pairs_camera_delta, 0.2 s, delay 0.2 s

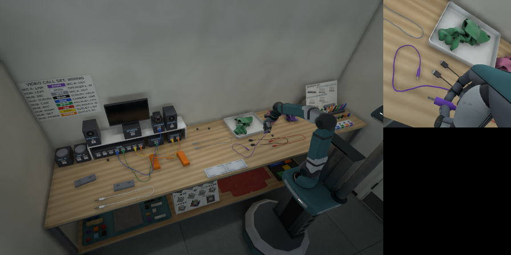R 571 44 1580, -2 99 17, -9 -17 98, 1, tips 18 34 106, 19 56 108, 6 45 63. Base. Camera 1282, 3 -75 -66

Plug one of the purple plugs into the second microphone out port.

position x=+0 y=+0 z=+0 grip=-1 thumb thumb_x=+1 thumb_y=+4 thumb_z=-2 index index_x=+1 index_y=-5 index_z=-3 middle middle_x=+0 middle_y=+0 middle_z=+1 | base forward=+13 left=+0 turn_left=+0.0
